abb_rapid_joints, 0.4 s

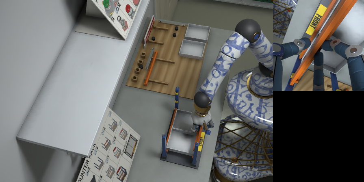R joints -26 25 25 118 -15 41 61, 320 294 170, -3 0 -100, 100 -1 -3, 19, tips 0 -24 146, 12 8 146, -13 8 146. Torso joints 577. Base. Camera 287 1074 1684, 21 -50 -84, -96 -28 -8
MoveAbsJ [-26.3,25.4,25.4,118.0,-14.6,40.8,61.4], vmax, fine, tool0;
g_MoveTo 19.2;
Set_thumb [0.0,-23.6,146.3];
Set_index [12.4,7.5,145.5];
Set_middle [-12.5,7.5,145.6];
Set_torso [576.6];
Set_base [0.0,0.0,0.0];

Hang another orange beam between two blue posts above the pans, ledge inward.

MoveAbsJ [-25.7,23.9,26.1,117.7,-13.5,42.6,60.5], vmax, fine, tool0;
g_MoveTo 32.3;
Set_thumb [0.0,-21.5,146.5];
Set_index [21.4,12.5,146.5];
Set_middle [-21.5,12.5,146.5];
